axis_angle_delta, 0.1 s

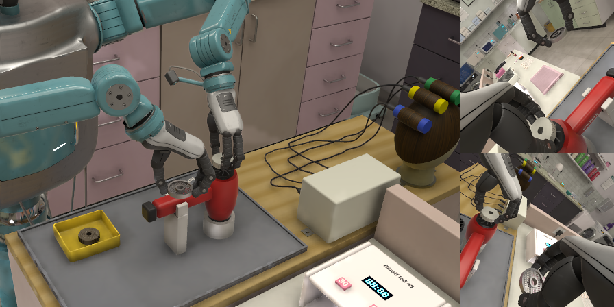R 586 17 246, 0 0 -100, 64 77 0, 38, tips 15 19 124, 21 72 125, 5 72 125. L 525 192 200, 0 0 -100, -94 34 0, 34, tips 15 -19 125, 22 -67 126, 4 -69 125. Base. Camera 1184 -571 855, -54 65 -54, 74 67 7

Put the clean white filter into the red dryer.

right position: 0.0 0.0 0.0; gripper: 2.3; thumb: 0.1 1.1 -0.2; index: 0.0 -0.7 -0.1; middle: -0.1 -0.3 0.0
left position: 0.0 0.0 -0.4; rotation: -0.11 0.92 -0.38 0.1; gripper: 1.9; thumb: 0.2 -2.2 -0.5; index: -0.1 1.2 -0.3; middle: 0.0 0.8 -0.2
base: 0.0 0.0 0.0
